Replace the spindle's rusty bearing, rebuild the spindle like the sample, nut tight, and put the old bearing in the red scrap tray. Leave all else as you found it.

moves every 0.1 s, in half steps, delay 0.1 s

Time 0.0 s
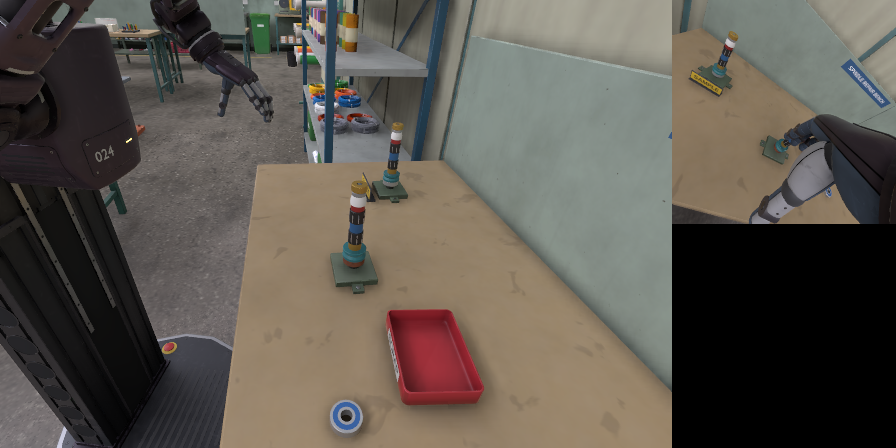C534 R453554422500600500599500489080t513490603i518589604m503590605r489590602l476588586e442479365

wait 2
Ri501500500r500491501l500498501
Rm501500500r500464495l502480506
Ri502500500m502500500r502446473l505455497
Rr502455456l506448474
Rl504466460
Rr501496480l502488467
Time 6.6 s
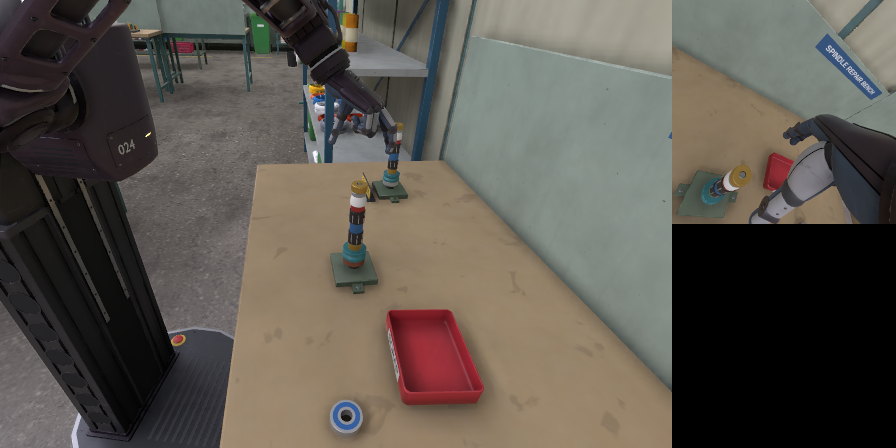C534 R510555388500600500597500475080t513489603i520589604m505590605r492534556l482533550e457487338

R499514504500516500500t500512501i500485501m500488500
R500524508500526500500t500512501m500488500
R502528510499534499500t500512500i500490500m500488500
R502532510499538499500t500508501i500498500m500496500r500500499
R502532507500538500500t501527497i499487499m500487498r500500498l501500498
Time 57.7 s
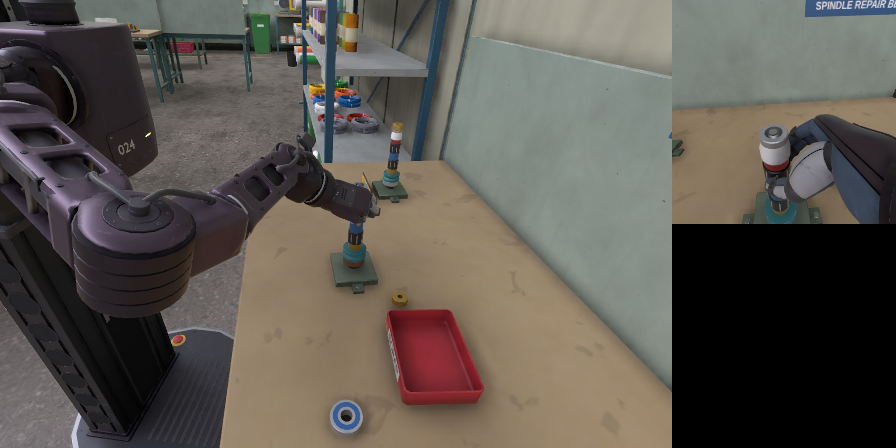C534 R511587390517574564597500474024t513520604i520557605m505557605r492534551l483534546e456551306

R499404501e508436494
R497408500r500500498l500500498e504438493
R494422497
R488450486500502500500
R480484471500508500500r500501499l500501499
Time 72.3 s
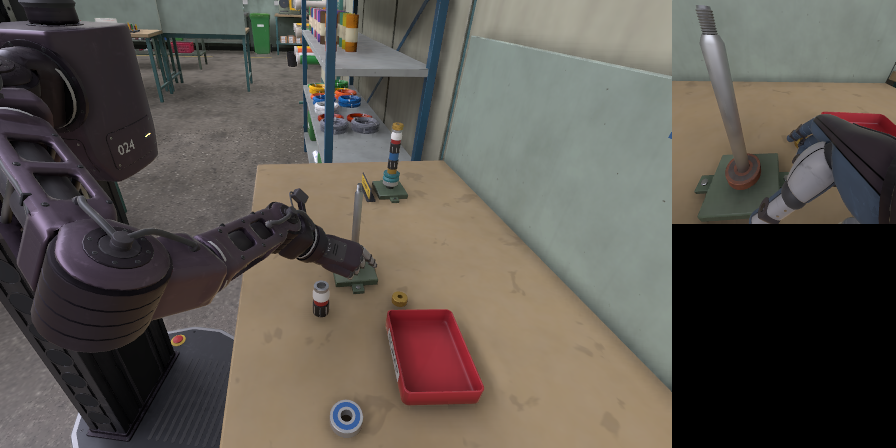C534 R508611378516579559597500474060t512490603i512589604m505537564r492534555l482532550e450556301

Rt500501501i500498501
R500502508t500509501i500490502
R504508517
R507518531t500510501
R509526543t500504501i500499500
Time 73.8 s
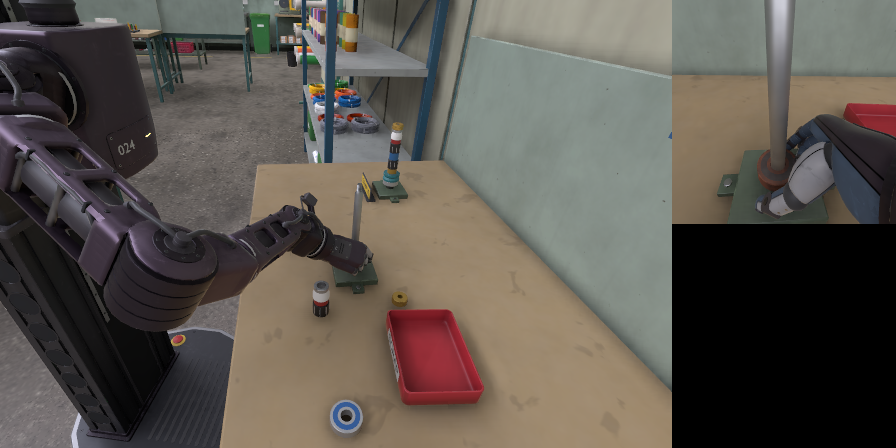C534 R511620391516579559596500473037t513503605i513567605m505537563r492534556l483532550e455564313

R497500503t500504500i500495500
Rt500504500i500501500
R495498503t500504500i500501500
R495498503t500505500
Rt500505500
R496500502t500505500i501500500
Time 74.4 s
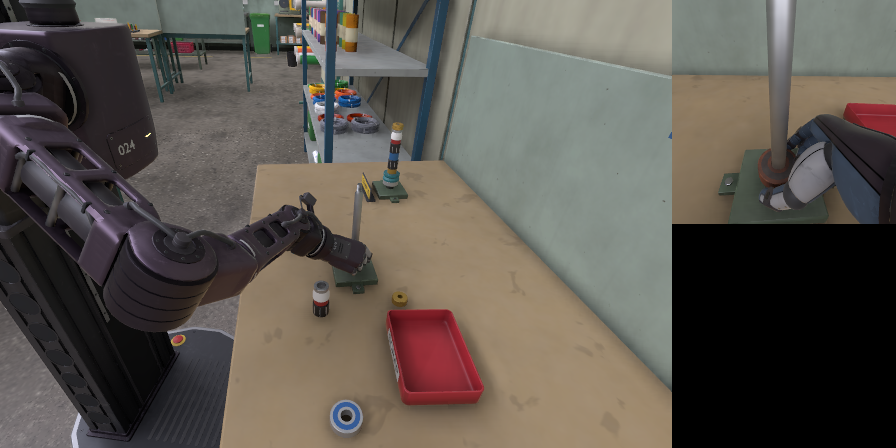C534 R511620391516579559596500473030t513509604i512568605m505536562r492534556l483532550e455564313

Rt500505500
Rt500504500
Rt500504500i499500500
Rt500504500
Rt501513497i501485498m500500499r500500499l500500499
Rt503529490i504468491m500500497r500500497l500500498
Rt505542479i507455480
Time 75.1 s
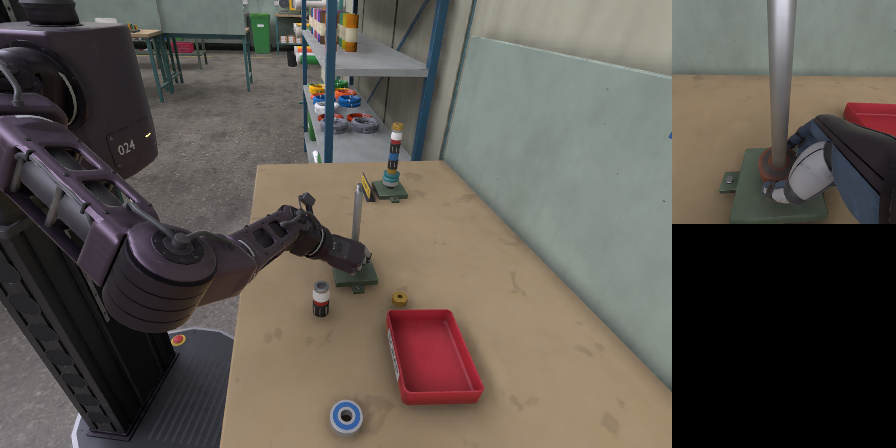C534 R510620391516579559596500473023t513517605i512569605m505536562r492534556l483532550e455564312

Ri506456481m500500497l501500498
Rt505543479i506455480m500500497r500500498l501500498
R499498501t505542479r500500498
Rt505541479i507454479m500500497r500500498l500500498
hold
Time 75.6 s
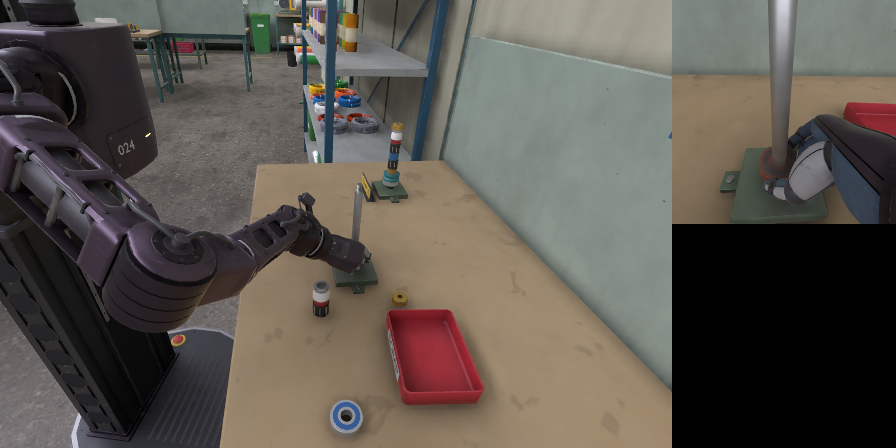C534 R510620391516579559596500474021t513519604i512568605m505537557r492534552l483533547e455564312

Rm501500497r500500498l500500498
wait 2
R500494503m500501498r500501498l500501499
R500486503
R499480501
R500472500
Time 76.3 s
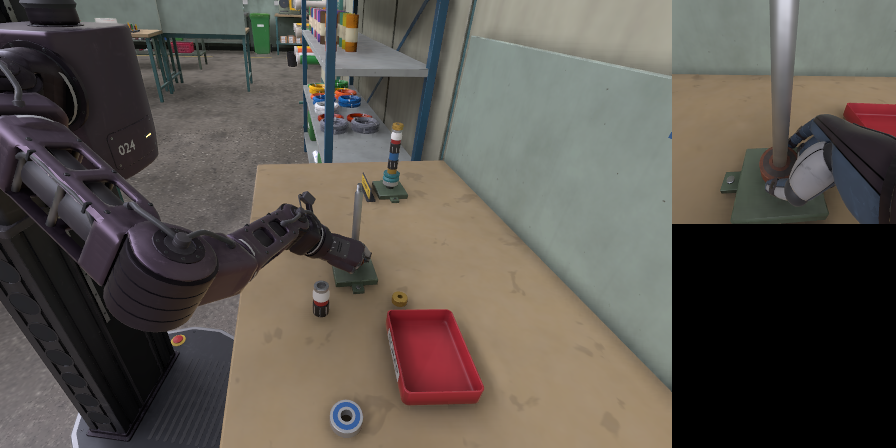C534 R510619391516579559596500473021t511519604i512568605m506538553r492535548l482533544e455564312

R500470500r499501499l500501499
R500468500
R500460500e507472493
R500450500e508466491
R499426499e509454487
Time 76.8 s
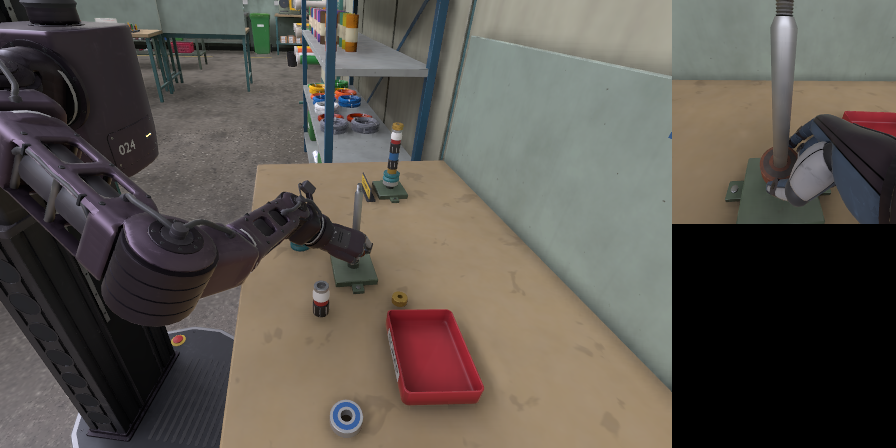C534 R510612391516579559596500473021t510519604i512568605m506538553r491535548l482535543e456561311

R499406499e511444485
R500386500e512430484
R500378500e511424485
R500376500e508422488
R500376500e505416491
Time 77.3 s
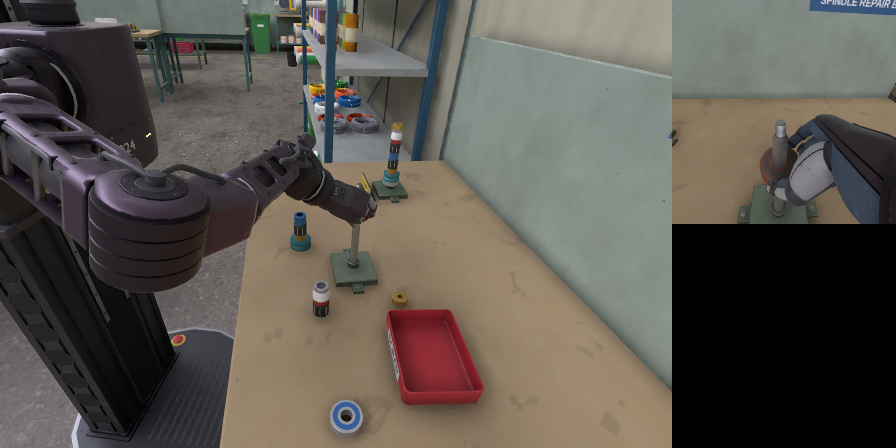C534 R510588391516579559596500473021t511519604i512568605m506538553r491535548l482535543e459547308

R499388499e503422494
R501404496
R505442486497504500500
R516480474494512500500
R527514455490518502500
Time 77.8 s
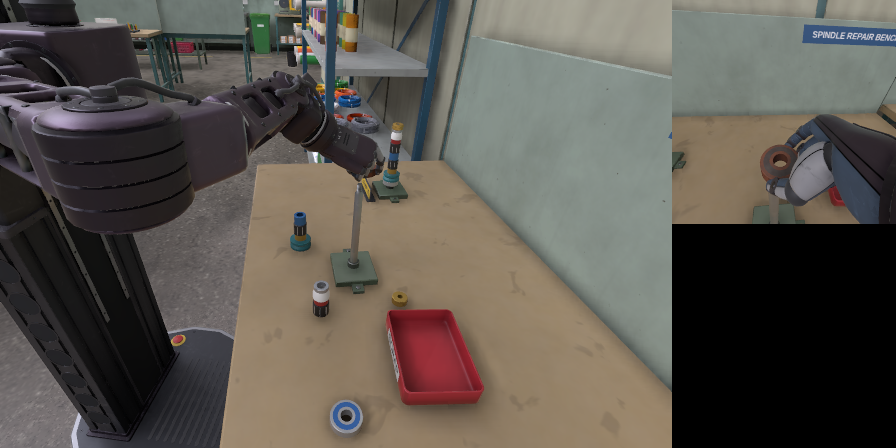C534 R511567389517580558596500471021t511520604i512569605m506538553r491535548l482535543e459530306

R539534436488524505500e494504492
R544550424486528506500e494508492
R545560423486530506500e497518495
R543568425486528506500e499526499
R541570427488528508500e499528499
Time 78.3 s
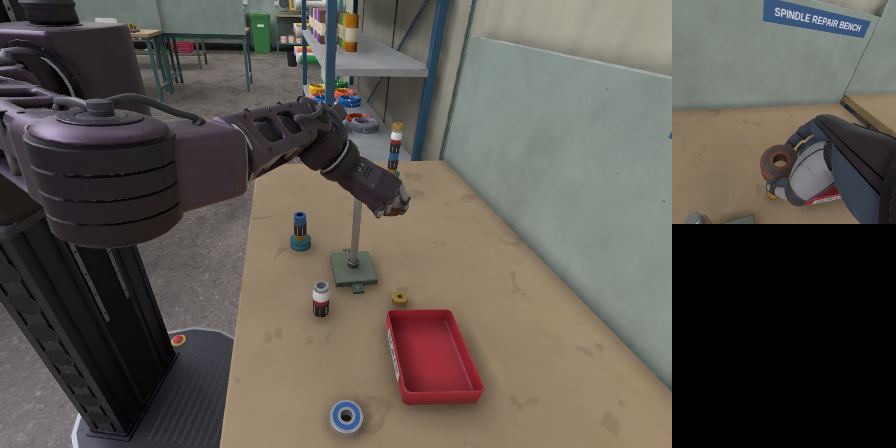C534 R522578371525586544587500451021t511520604i512569605m506538553r491535548l482535543e458532304

R541572427488528508500t508540480r500501499l500501500e503528505
R541572427488528508500e506530511
R541572427488528508500e509532516
R543572425488528508500e511532521
R538572434490524508500e511534523
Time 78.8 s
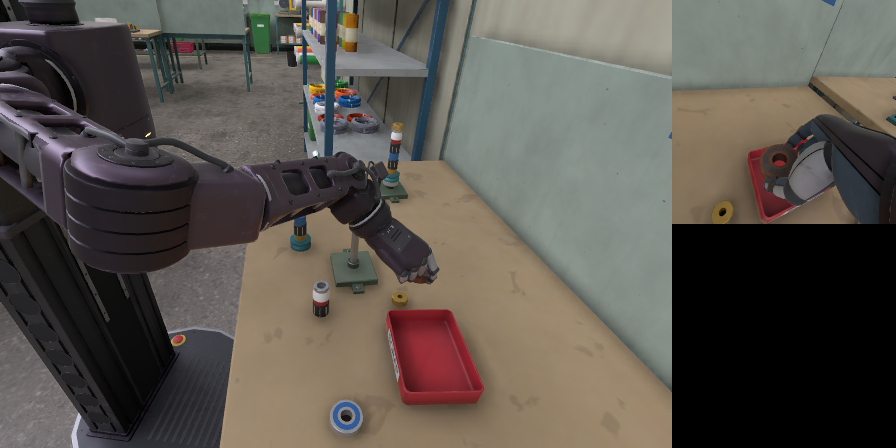C534 R533597351527592529573500431021t514520604i512569605m506538553r491536547l482535543e458540306

R530572449493520505500e511536526
R518564468495514503500e508532524
R509548487
R501524499
R499510501
